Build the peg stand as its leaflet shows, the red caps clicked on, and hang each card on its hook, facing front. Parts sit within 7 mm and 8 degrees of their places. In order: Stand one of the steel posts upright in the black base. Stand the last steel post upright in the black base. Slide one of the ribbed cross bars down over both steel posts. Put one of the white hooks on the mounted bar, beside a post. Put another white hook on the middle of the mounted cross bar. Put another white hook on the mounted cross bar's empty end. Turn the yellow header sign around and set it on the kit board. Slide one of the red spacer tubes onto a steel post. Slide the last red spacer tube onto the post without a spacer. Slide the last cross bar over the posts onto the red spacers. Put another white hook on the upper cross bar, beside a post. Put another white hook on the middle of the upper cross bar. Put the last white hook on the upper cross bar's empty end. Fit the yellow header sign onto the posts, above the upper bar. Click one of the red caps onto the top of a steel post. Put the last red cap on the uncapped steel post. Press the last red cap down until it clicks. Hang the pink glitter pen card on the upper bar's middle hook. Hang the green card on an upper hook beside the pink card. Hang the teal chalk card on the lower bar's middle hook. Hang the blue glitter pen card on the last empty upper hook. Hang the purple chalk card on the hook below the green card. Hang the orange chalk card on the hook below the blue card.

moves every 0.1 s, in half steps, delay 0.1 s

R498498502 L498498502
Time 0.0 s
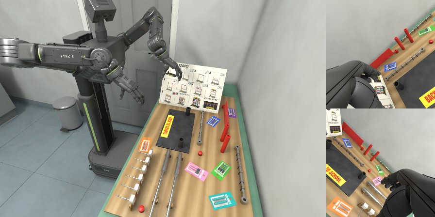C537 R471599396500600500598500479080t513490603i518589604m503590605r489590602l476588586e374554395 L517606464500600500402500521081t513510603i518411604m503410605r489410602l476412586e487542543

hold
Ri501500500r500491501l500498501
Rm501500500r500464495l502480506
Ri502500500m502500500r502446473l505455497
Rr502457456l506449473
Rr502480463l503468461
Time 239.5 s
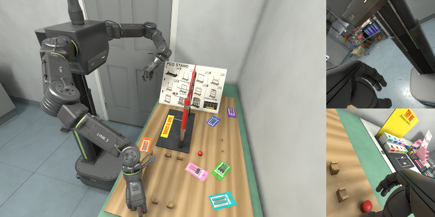C537 R487661317500600500527500404037t512514605i520564605m505564605r491534556l482533550e419578363 L480623491492600495587509549021t512477605i520443606m505443605r492466555l482467550e478566569

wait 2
R498512502500502500500t500502500l501499500
R498528502t501507499i500497500m500497500r500500499
R498538502t500502500i500498500m500498500r500501500
R498536502t500506500i500497500m500497500
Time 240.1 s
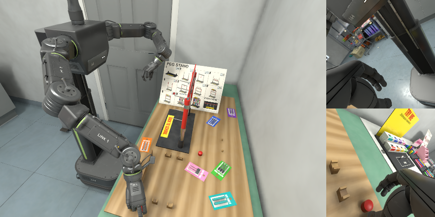C537 R487663317500600500527500404035t513516604i520564605m505564605r491533555l482533550e420580364 L480623491493600495587509549021t512477605i520443606m505443605r492466555l482467550e478566569

R498528502t500498500i500499500m500499500
R498520502t500498500
R498510502i500501500m500501500
R498504504r500499500
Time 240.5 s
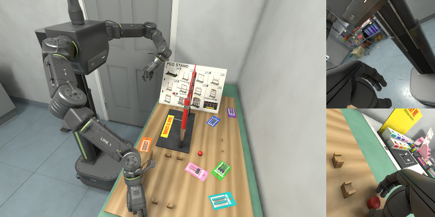C537 R487669317500600500526500404031t513518604i520561605m505561605r492534555l482532550e422584366 L480623491492600495587509549021t512477605i520443606m505443605r492466555l482467550e478566569

hold
Rt500503500i500498500m500497500
Rt500505500i500496500m500495500
Ri500496500
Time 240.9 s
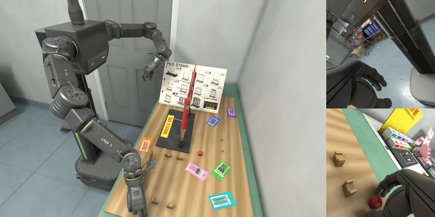C537 R488670317500600500527500404030t513518604i520561605m505561605r492533556l482532550e423584367 L480623491492600495587509549021t512477605i520443606m505443605r492466555l482467550e478566569

Rt500504500i500496500m500495500
Rt500504500i500496500m500495500
Ri500496500m500495500
Rt500504500i500496500m500495500
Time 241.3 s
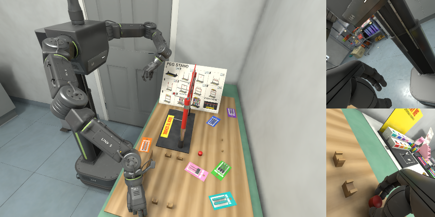C537 R488669317500600500527500404020t513523604i520556605m505555605r492533556l482532550e423584367 L480623491492600495587509549021t512477605i520443606m505443605r492466555l482467550e478566569

Rt500499500i500496500m499500500
Ri500495500m500501500
Rt500502500i499500500m500499500
Rt501511497i499498499m500494498r500501499
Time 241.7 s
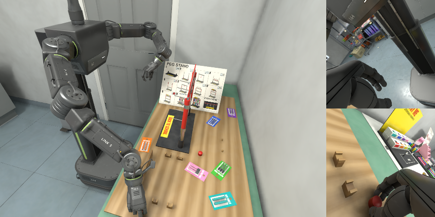C537 R488669317500600500527500404019t513522605i520552606m505554605r492533556l482532550e423584367 L480623491492600495587509549021t512477605i520443606m505443605r492466555l482467550e478566569

Rt501518495i499495498m500492497r500500497l500500498
Rt501514496l501500498
Rt501514496i499493498m500492497l501500498
Rr500500498l501500498
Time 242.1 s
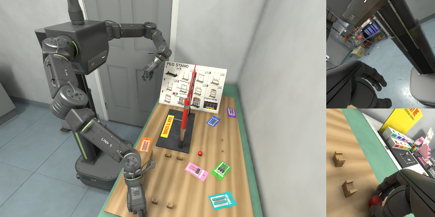C537 R488669317500600500527500404015t513525604i520553605m505553605r492533553l483532548e423584367 L480623491492600495587509549021t512477605i520443606m505443605r492466555l482467550e478566569

Rr500500498l500500498
Rm499493497r500500498l500500498
hold
Rr500500498l500501498
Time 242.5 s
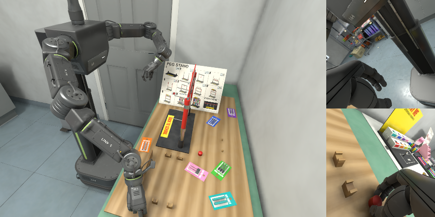C537 R488669317500600500527500404015t513525604i520553605m505552605r492533551l482532545e423584367 L480623491492600495587509549021t512477605i520443606m505443605r492466555l482467550e478566569

R498490502
R498476502
R500454506500496500500r500501498l500501499
R503434516500486500500
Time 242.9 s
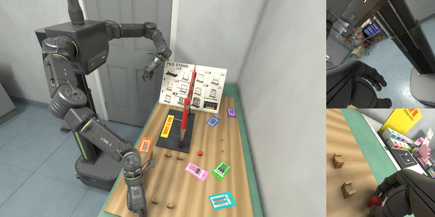C537 R488666317500600500527500404015t513525604i520553605m505552605r492533549l482534544e421582365 L480623491492600495587509549021t512477605i520443606m505443605r492466555l482467550e478566569

R510416529500476500500e468440470
R519408545500468500500t501516495i499492497m500492497r500501499l500501499e466440473
R529404560500462500500t501518494i499491497m500491496
R536404572500458500500t501520493i499490497m500490496
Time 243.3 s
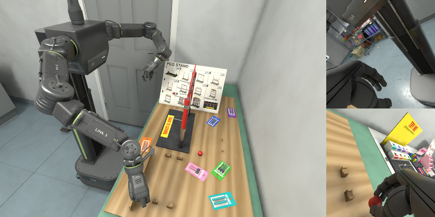C537 R490654322500600499540499408015t513525604i520553605m505552605r492535548l482535543e416575361 L480623491492600495587509549021t512477605i520443606m505443605r492466555l482467550e478566569

R542402579500456500500r499501500
R544404583500456500500
R545406585500454500500
R545408585500456500500
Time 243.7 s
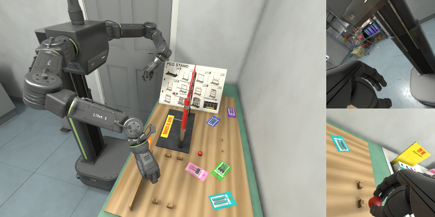C537 R498636336500600499564499423014t513525604i520552605m505552605r491535547l482535543e411566358 L480623491492600495587509549021t512477605i520443606m505443605r492466555l482467550e478566569

R547410587500456500500e512464503 Le502500498
R547410589500456500500
R549412589500456500500
R547412587502458500500
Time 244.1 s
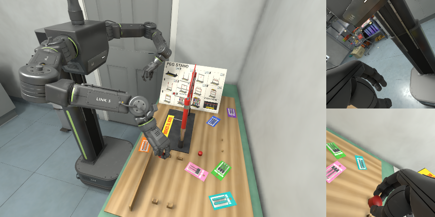C537 R506621351501600498582499442014t513525604i520552605m505552605r491535547l482535543e413560359 L480623491492600495587509549021t512477605i520443606m505443605r492466555l482467550e478566569

R547414587502458500500
R547414587502458500500
R547414589500458498500
R549414589500460498500e542466525
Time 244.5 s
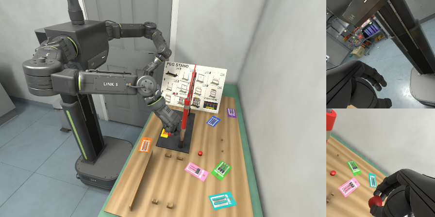C537 R515607365501600499593499464014t513525604i520552605m505552605r491535547l482535543e418556361 L480623491492600495587509549021t512477605i520443606m505443605r492466555l482467550e478566569

R547416589500460498500e548468528
R547416589502460498500e551466532
R547418591502460498500
R547422591502462498500
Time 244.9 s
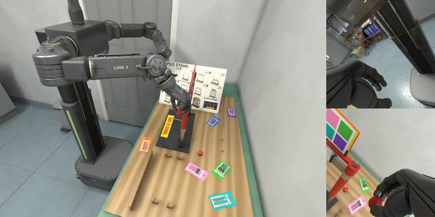C537 R522594378502600499599498484014t512525604i520552605m505552605r491535547l482535543e423551365 L480623491493600495587509549021t512477605i520443606m505443605r492466555l482467550e478566569

R545436585500464498500
R538456573500468498500
R526484554500476498500t503520493i498490496r500501499
R512510531500486498500
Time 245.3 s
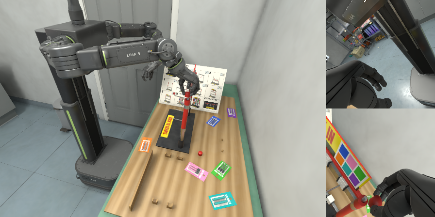C537 R531585393502600500600498506014t513525604i520552605m505552605r491536547l482535543e433548372 L481623492492600495587509549021t512477605i520443606m505443605r492466555l482467550e478566569

R503520512
hold
R496506500
hold
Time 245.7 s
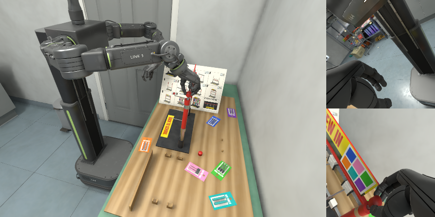C537 R531587395503600500600497509014t513525604i520552605m505552605r491536547l482535542e434549372 L480623491492600495587509549021t512477605i520443606m505443605r492466555l482467550e478566569

hold
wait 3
R496500498
hold
hold
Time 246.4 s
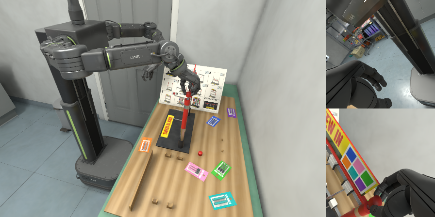C537 R531587395503600500600497509014t513525604i520552605m505552605r491536547l482535542e434549372 L480623491492600495587509549021t512477605i520443606m505443605r492466555l482467550e478566569

hold
hold
R498498500500500504500
R496498500500500506500
R496500500
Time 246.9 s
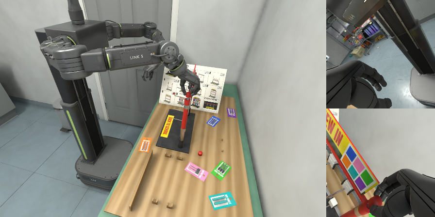C537 R531588394502600500600498509014t513525604i520552605m505552605r491536547l482535542e434549373 L480623491492600495587509549021t512477605i520443606m505443605r492466555l482467550e478566569

R496504502
R498506502
R498508502
R498510502
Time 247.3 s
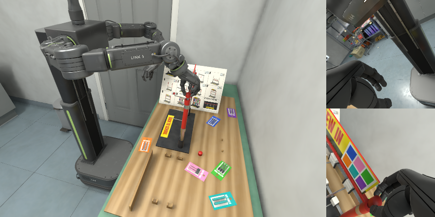C537 R531588394500600500600500509014t513525604i520552605m505552605r491536547l482535542e435550373 L480623491492600495587509549021t512477605i520443606m505443605r492466555l482467550e478566569

R498510500
R498510500
R496510500
hold
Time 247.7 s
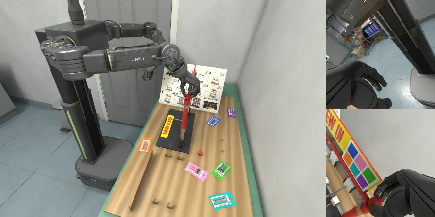C537 R531590394500600500600500509014t513525604i520552605m505552605r491536547l482535542e435551373 L480623491492600495587509549021t512477605i520443606m505443605r492466555l482467550e478566569

hold
hold
hold
Rt501515496i498493498m500493497
Rt500505499i499498499m500497499
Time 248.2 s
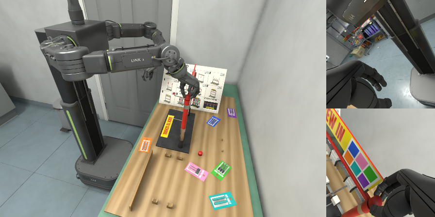C537 R531591394501600500600499509014t513525604i520552605m505552605r491536547l482535542e435551372 L480623491492600495587509549021t512477605i520443606m505443605r492466555l482467550e478566569

Rt500499500i500501500m500501500
Rt500499500i501501500
Rt500499500i501502500m500502500
Rt500498500i500502500m500503500
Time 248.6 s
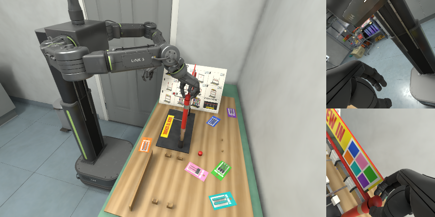C537 R531591394500600500600500509018t513523605i520554605m505553605r491536547l482535542e435551372 L480623491492600495587509549021t512477605i520443606m505443605r492466555l482467550e478566569

Rt500495500i500506500m500508500r500499501l500500501
Rt500493500i500507500m500509500l501498502
R498498502t500495500i500506500r500498505l500499503
Rm500503500r500499503l500499505
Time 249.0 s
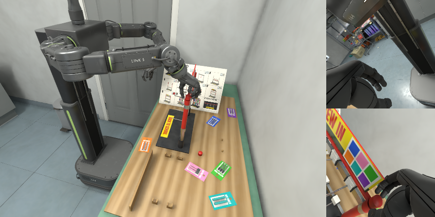C537 R531591394500600500600500509030t513517605i521560605m505561605r491535548l482534544e435551372 L480623491492600495587509549021t512477605i520443606m505443605r492466555l482467550e478566569

Rr500499503l500499505
Rr500500504l500500503
R498496500
R496486500r500500503l501500501
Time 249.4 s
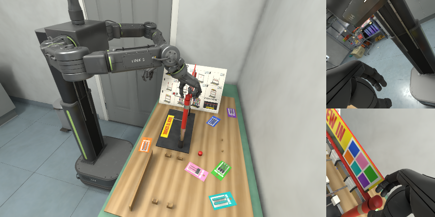C537 R531591394500600500600500509034t513516605i520562605m505563605r491534553l481533549e435551373 L480623491492600495587509549021t512477605i520443606m505443605r492466555l482467550e478566569

R496476502e507486508
R496470502
R496470502500500502500l500500501
R496478502
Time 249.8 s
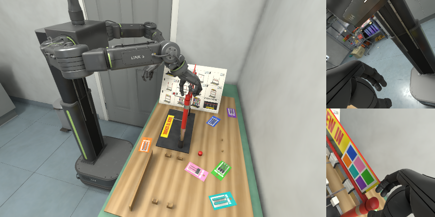C537 R531588394500600500600499509034t513516605i520562605m505563605r491534555l482533549e435549373 L480623491492600495587509549021t512477605i520443606m505443605r492466555l482467550e478566569

R498488502
R498494502
hold
hold
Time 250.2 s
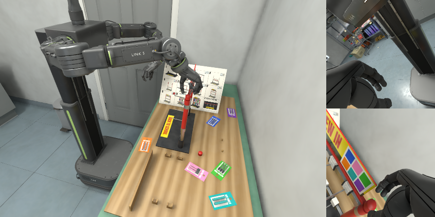C537 R531586395500600500600500509034t513516605i520562605m505563605r491534555l482533550e435548374 L481623491492600495587509549021t512477605i520443606m505443605r492466555l482467550e478566569

Rt500505500i499496500m500495500
hold
Rt500505500i500496500m500495500
Rt500505500i500496500m500495500
Rt500504500i500496500m500495500
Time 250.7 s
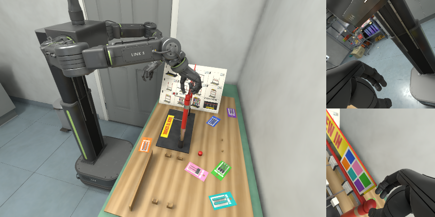C537 R531585395500600500600500509024t513521605i520558605m505558605r491534555l482533550e435548374 L480623491492600495587509549021t512477605i520443606m505443605r492466555l482467550e478566569

Rt500504500i500496500m500495500
Rt500504500i500496500m500495500
Rt500505500i500496500m500495500
Rt499505500i500496500m500495500
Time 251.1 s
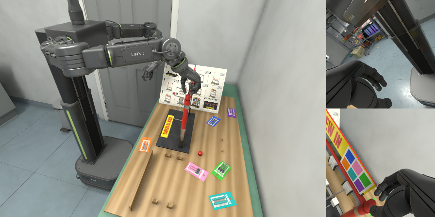C537 R531585395500600500600500509013t513526605i520553605m505551605r491534555l482533550e435548374 L480623491492600495587509549021t512477605i520443606m505443605r492466555l482467550e478566569

Rt499505500i500496500
Rt500501499i500499500m500499499
Rt501506498i500497499m500497498l501500499
Rt500501500i500498500m500499500l501500500
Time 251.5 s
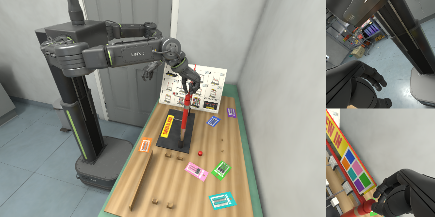C537 R531585395500600500600500509005t513530604i520549605m505547605r491534555l482533550e435548374 L480623491492600495587509549021t512477605i520443606m505443605r492466555l482467550e478566569

Rt500502500i500499500m500499500
Rt500505498i499498499m500498499r500500499l500500499
Rt501510496i499495498m499495498r500500497l500500498
Rt500498501i500500501m500501501r500500501l500499500
